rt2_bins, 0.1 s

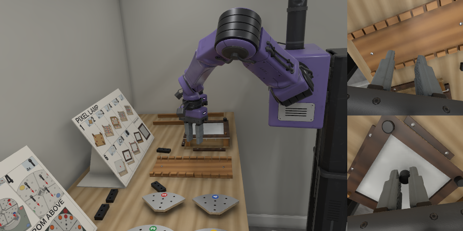R 435 -18 112, 1 1 -100, 84 -54 0, 17. L 381 220 129, 0 0 -100, 94 -34 0, 34. Base. Camera 123 1061 531, 35 -88 -33, -94 -34 -8

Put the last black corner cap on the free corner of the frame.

0 110 133 128 128 127 136 255 128 128 128 128 128 128 163 128 128 128
